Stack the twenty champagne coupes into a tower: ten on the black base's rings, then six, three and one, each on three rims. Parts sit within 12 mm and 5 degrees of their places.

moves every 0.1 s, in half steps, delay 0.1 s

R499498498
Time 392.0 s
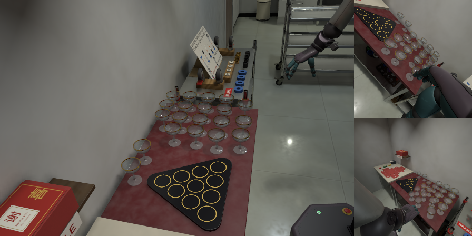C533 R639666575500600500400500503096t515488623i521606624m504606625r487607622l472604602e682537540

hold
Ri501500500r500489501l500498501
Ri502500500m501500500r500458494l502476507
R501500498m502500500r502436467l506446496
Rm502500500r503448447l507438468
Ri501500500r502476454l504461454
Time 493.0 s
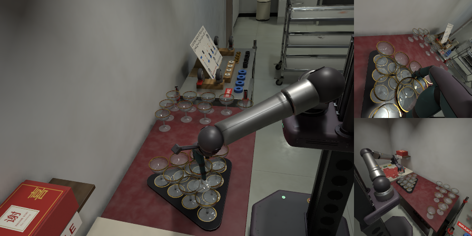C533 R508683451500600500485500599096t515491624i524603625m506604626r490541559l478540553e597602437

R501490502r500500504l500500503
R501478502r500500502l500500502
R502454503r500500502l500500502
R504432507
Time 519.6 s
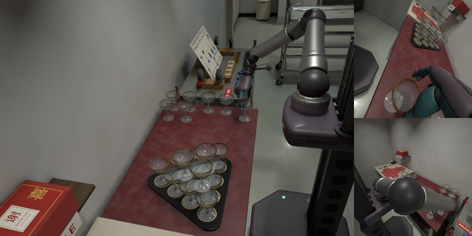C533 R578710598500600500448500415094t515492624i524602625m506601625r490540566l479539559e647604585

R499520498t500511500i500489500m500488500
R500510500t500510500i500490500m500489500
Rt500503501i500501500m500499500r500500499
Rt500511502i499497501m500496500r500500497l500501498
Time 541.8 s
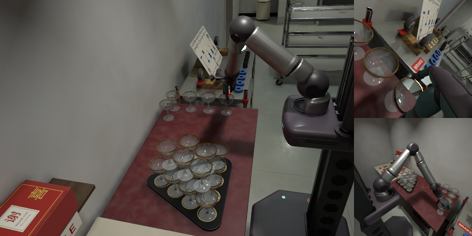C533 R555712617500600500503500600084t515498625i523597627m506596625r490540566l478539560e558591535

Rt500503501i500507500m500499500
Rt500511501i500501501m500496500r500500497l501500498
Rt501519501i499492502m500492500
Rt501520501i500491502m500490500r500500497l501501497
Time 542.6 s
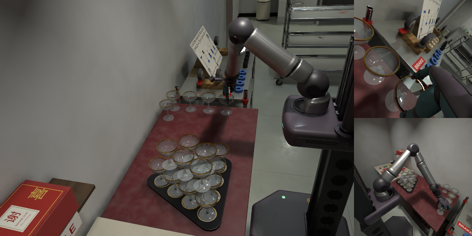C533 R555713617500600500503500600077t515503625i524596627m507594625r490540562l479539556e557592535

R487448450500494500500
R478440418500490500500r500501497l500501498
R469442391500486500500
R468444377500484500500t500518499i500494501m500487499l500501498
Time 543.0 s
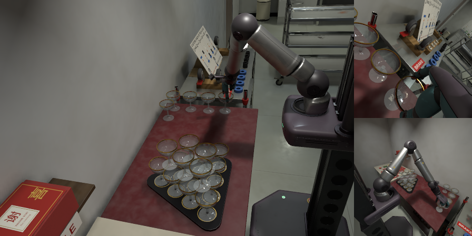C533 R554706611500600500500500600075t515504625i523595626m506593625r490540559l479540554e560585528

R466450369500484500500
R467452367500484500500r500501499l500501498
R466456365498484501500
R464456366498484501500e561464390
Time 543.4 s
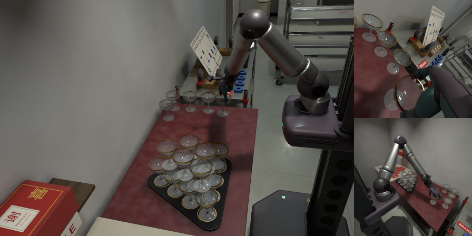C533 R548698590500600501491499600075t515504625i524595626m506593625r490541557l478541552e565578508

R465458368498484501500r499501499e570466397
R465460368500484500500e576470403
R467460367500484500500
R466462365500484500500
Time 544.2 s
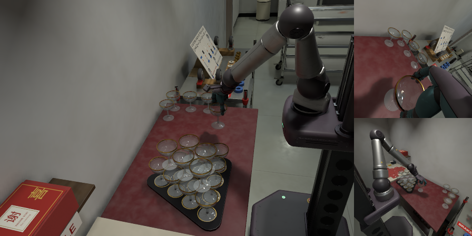C533 R536685546500600501473499596075t515504625i524595626m506593625r490542556l478542551e589569477

R467468364498484501500
R466470362500484500500
R465472363500484500500
R466480365500484500500
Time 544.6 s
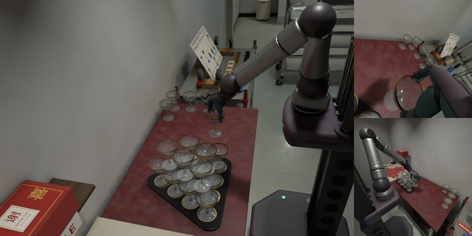C533 R530679523500600501464499593075t515504625i524595626m506593625r490542556l478542551e601568470

R470488372499484498500
R474498392497484499500
R483510422497488499500
R491514457498492501500
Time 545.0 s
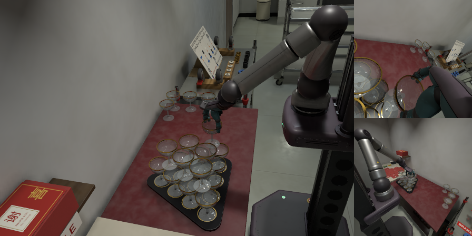C533 R524677502500600501456499590075t515504625i524595626m506593625r490542556l478542551e606569466

R495510480
hold
hold
hold
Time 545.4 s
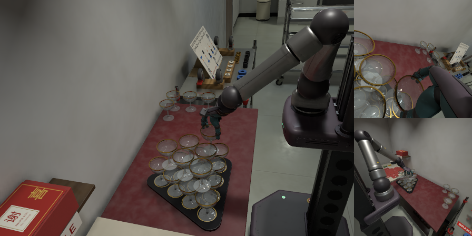C533 R522679496500600500453500588075t515504625i524595626m506593625r490542556l478542551e606571463

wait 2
R504498502
R505498504
hold
R502498503
hold
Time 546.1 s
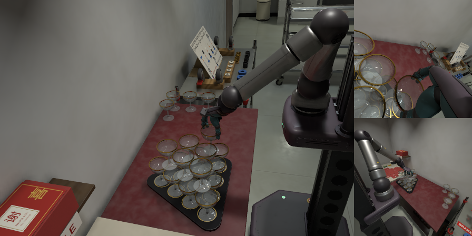C533 R523679496500600500453500588075t515504625i524595626m506593625r490542556l478542551e606570463

hold
R500504496502500499500
R498512492502500496500
R497520488504500495500
R497522490
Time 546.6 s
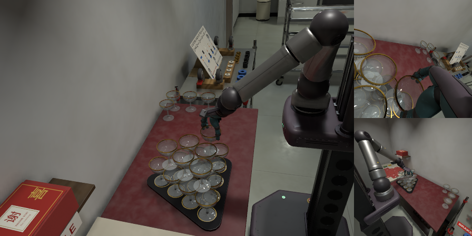C533 R522680495501600501453500588075t515504625i524595626m506593625r490542556l478542551e605571463

R499520494503498498500
R501518497t499514500i499496500m500490499r500501500
Rt500505500i500499500m500497500
R501502502t500499500i500501500m500501500r500499500
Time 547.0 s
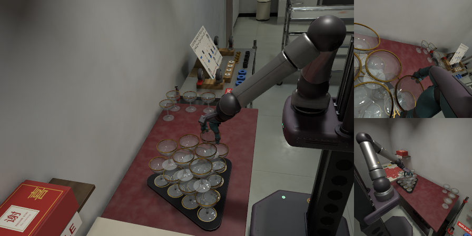C533 R522684494503600503452499588075t515504625i523595626m506593625r490543556l478542551e603574460

Rt500497500i500503500m500503500r500499500
Rt500495500i500505500m500505500
Rt500487499i500507499m500511500r500499504l500499503
R503498501i500506499m500509500
Rt500493499m500505500r500499507l501498506
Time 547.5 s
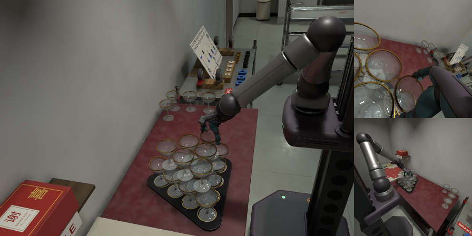C533 R522684494502600503452499588085t515499625i524600626m506597625r490542556l478542551e602574459

Ri500501500l501499503
R503492501r500500504
R501480502r500500502l500500502
R503460505500502500500r500500502
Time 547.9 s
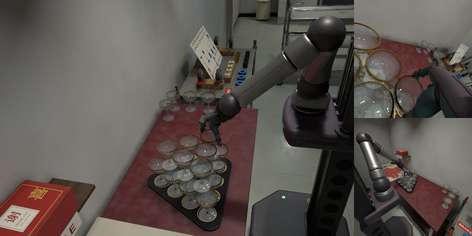C533 R522684494502600503452499588096t515490624i524604625m506605625r490540563l479540556e603574459

R503438510r500500502
R503434526l500500502
R505448553500502500500
R507474584l501500501
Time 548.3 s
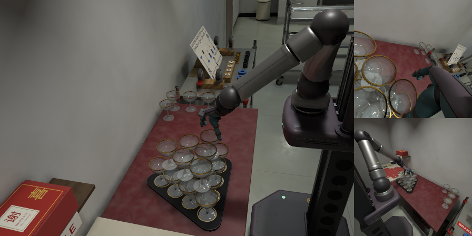C533 R522676495502600503453499588096t515490624i524604625m506605625r490540566l478539558e606570464

R510496612l501500501
R510512628498502501500t500502501i500498501m500497500
R510520637
R511526639499502503500
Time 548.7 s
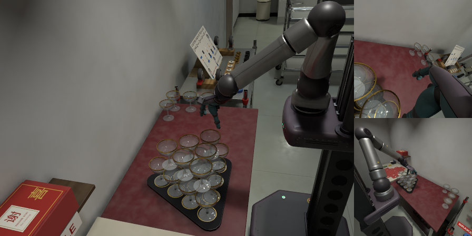C533 R523673511503600503454499589096t515490624i524604625m506604625r490540566l479539560e605567470

R511528639i500499500
R514530640501504502500
R511530639
R511530639i500504499
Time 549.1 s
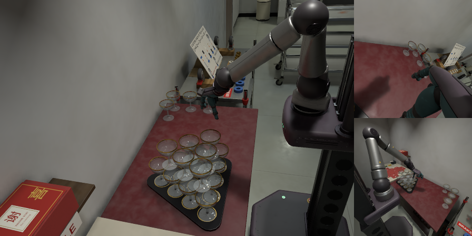C533 R524678534502600502455499589093t515492624i523598627m506602625r490540566l479539560e595567476

R511530639498502501500
R511530639
R512532641499504503500i500501499
R514532640
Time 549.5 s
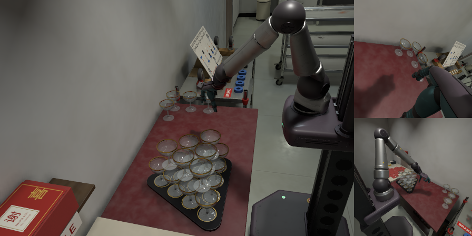C533 R526683556502600501456500590095t515492624i523602626m506602625r490540566l479539560e583568488

R514532640
R514532640
R511532639499504503500
R511534639
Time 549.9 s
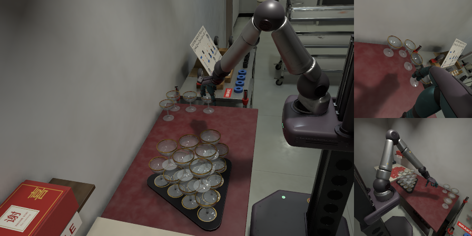C533 R527689579501600501457499590094t515492624i523601625m506602625r490540566l479539560e574571506

R513534638
R513536638
R513536638500502500500
R512538632499504503500
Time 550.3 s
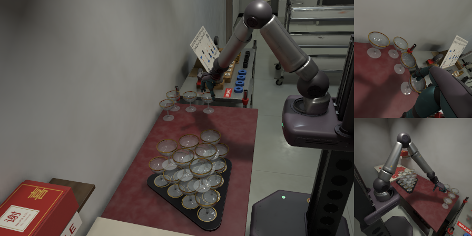C533 R529695601501600501458500591094t515492624i523601625m506602625r490540566l479539560e570575528

R513540622
R511540598
R509538567
R504528535
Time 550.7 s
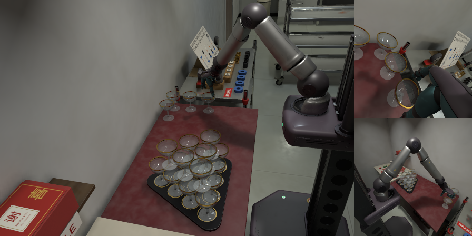C533 R530701622500600500460500592094t515492624i523601625m506602625r490540566l479539560e572583547

R503516512500502500500
hold
hold
R502500499
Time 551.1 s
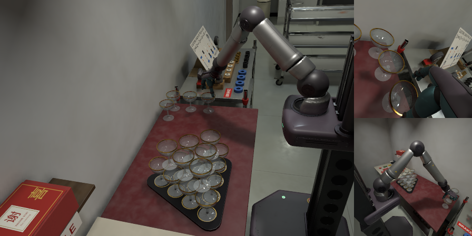C533 R530705627500600500460500592094t515492624i523601625m506602625r490540566l479539560e572586552

hold
R502502499
R502512499
R502528499
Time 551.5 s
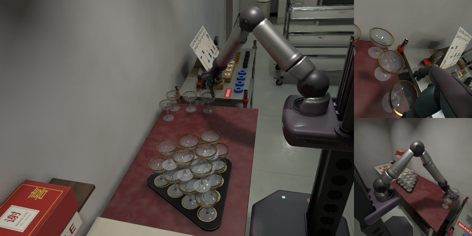C533 R530706627500600500461500592094t515492624i523601625m506602625r490540566l479539560e571586552

R500538500
R501540497t500506500i500493500m500494500
R501530497t500512500i500487500m500488500
R502520499i500487500m500488500
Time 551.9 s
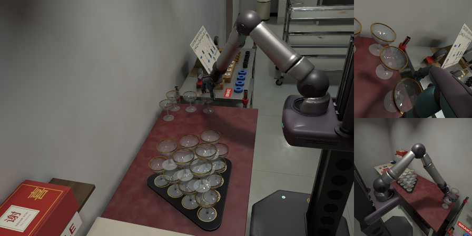C533 R530711626500600500461500592088t515496625i523597625m506599625r490540566l479539560e568590553

Rt500510500i500494500m500488500
Rt500505501i500498501m500499500r500500499l500500499
Rt501514502i500495501m500498500r500500497l500500497
Rt501522501i499491501m500494499
Rt501521501r500500497
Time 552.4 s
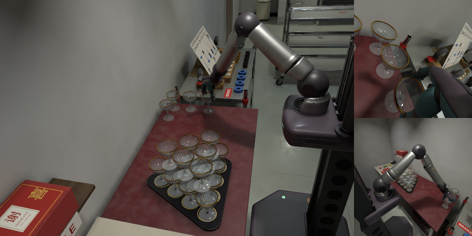C533 R530713627500600500461500592077t515500625i524592626m506592625r490540565l479539559e567592553

Rt501520500i499488500m500490499r500500497l501501498
R501494497l501501498
R501480495r500500497l501501498
R499456482r500500497l500500498
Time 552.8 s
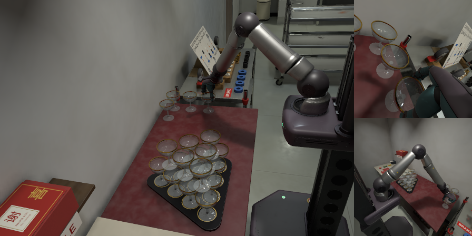C533 R530713626500600500461500592075t515502625i524591625m506592625r490540561l479540555e567592553

R496426461
R492408435t501520500r500501497l500500498
R487400410
R485404395e529426398
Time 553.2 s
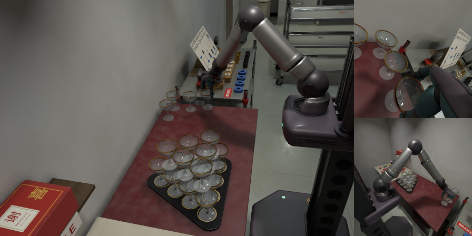C533 R529702620500600500461500592075t515502625i524591625m506592625r490541558l479540553e570584547

R484410385r500501498l500501498
R484418377
R482424374
R483428371r499502499
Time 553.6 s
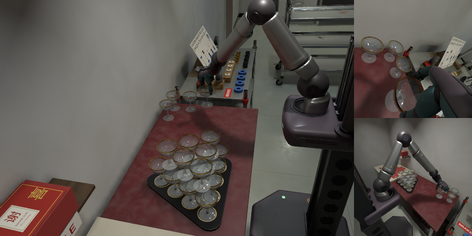C533 R526687601500600500461500592075t515502625i524591625m506592625r490542556l478541551e574573529

R482432369
R482434369
R481438368
R481440368
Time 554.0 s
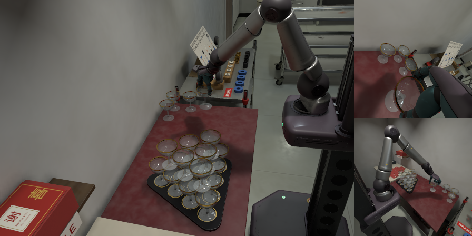C533 R523676580500600500461500592075t515502625i524591625m506592625r490543555l478541551e582566510

R482444365e570474441
R482446365e569476455
R482446365e566480466
R482448365e558484473
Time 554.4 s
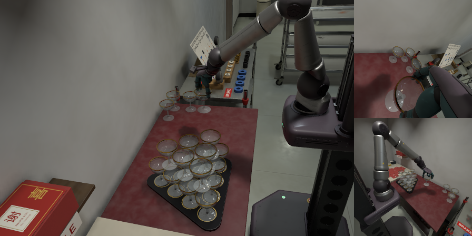C533 R520667557500600500461500592075t515502625i524591625m506592625r490543555l478541551e593561499

R481450363e551488480
R480452361
R480454361
R481456360
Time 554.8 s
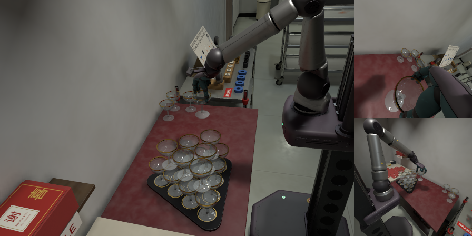C533 R516659535500600500461500592075t515502625i524591625m506592625r490543555l478541551e601559495

R481460360
R481462360
R481464360
R481466360
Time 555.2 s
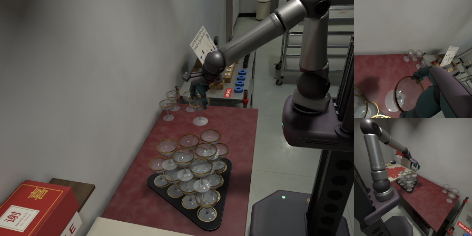C533 R512652511500600500461500592075t515502625i524591625m506592625r490543555l478541551e604559491

R480470359
R480476359
R481482356
R481494360
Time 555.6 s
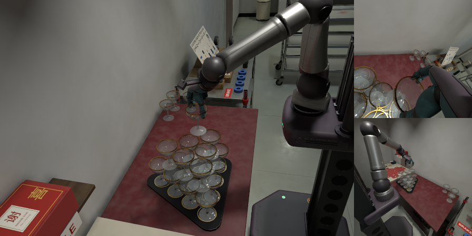C533 R509648488500600500461500592075t515502625i524591625m506592625r490543555l478541551e602562485

R484508368
R487522394
R491530429
R497528463
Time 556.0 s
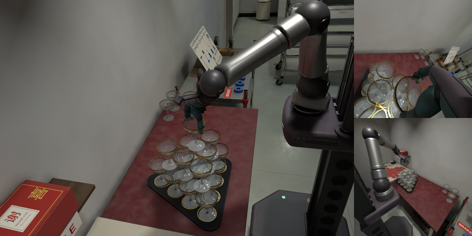C533 R506650467500600500461500592075t515502625i524591625m506592625r490543555l478541551e597567475

R500518488
hold
hold
hold
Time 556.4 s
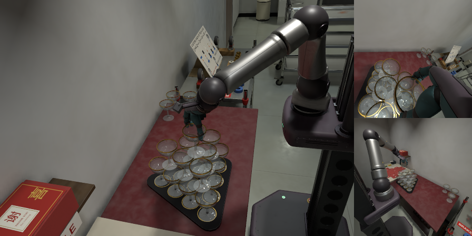C533 R505653464500600500461500592075t515502625i524591625m506592625r490543555l478541551e595569471

hold
R504506500
R503514498
R505520497
R503520498
R504516500
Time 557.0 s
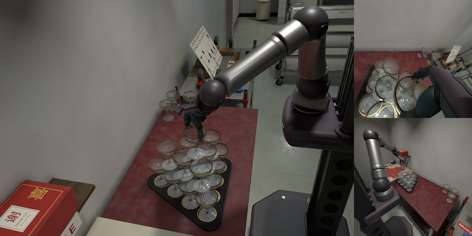C533 R505655464500600500461500592075t515502625i524591625m506592625r490543555l478541551e595570471

R503512501t501515500i498491500m501493500
R504504502t500505500i499497500m500498500
Rt500499500i500501500m500501500
R504496502t500497500i500503500m500503500
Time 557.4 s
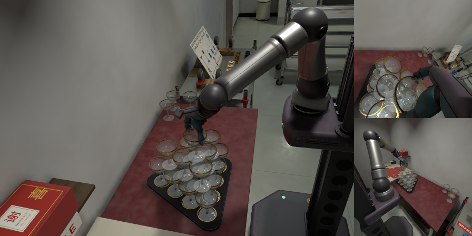C533 R505658463500600500461500592076t515501625i523592625m506592625r490543555l478541551e594570470

Rt500495500i500505500m500505500
Rt500489499i500512499m500513500r500498504l500499504
Ri500510500m500510500l500499503
Rt500495499m500506500r500498507l501498506
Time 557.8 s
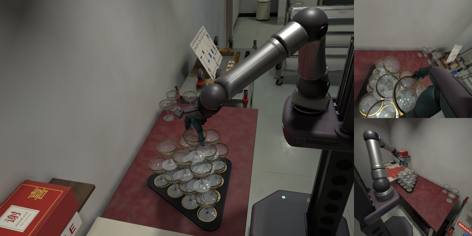C533 R505657464500600500461500592089t515495624i524598625m506599625r490543556l478541551e594570470

Rl500500503
R503490501i500499500r500500502l500500503
R503478501r500500502l500500502
R502456503r500500502
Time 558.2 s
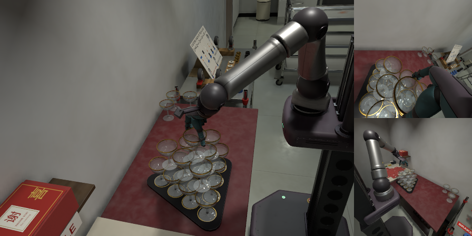C533 R505657463500600500461500592096t515490624i523602626m506605625r490541562l478540557e594570470

R501434509
R496430525r500500502l501500501
R491448552l501500501
R484478581
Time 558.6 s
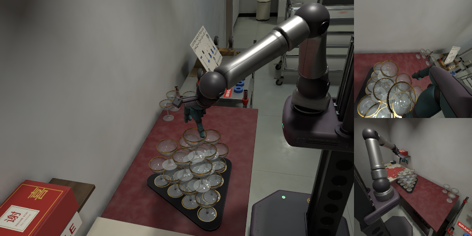C533 R505647465500600500461500592096t515490623i523600626m506605625r490541565l478540558e596568473

R478508610r500499501
R474528626t500502501i500503499m500497500
R472540634
R471544637
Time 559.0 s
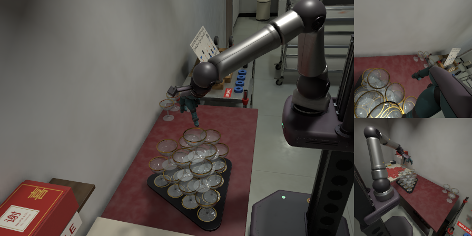C533 R501648483501600500461500592096t515491624i523600626m506603625r490540566l479540559e596566478

R471546637
R471548637
R473550636
R473552636
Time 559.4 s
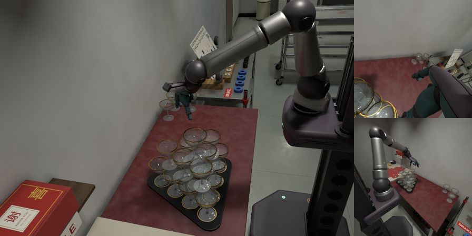C533 R496655502501600500461501592094t515492624i523600626m506602625r490540566l479540559e590566482

R472552634
R472552634
R472552634
R473552636
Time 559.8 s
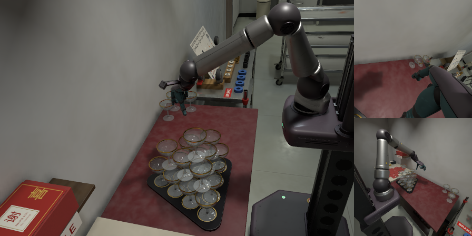C533 R490665527501600500461501592094t515492624i523600626m506602625r490540566l479540559e581570487

R473552636
R472552634
R472552634
R472554634
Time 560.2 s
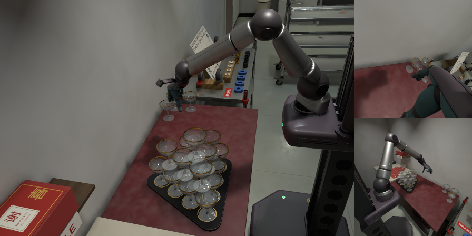C533 R485674549501600500461501592094t515492624i523600626m506602625r490540566l479540559e570575495

R472554634
R472554634
R473554633
R474554635
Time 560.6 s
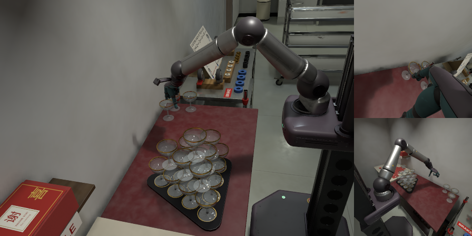C533 R480683571501600500461501592094t515492624i523600626m506602625r490540566l479540559e560583507

R473554633
R472556634
R472556632
R473558629
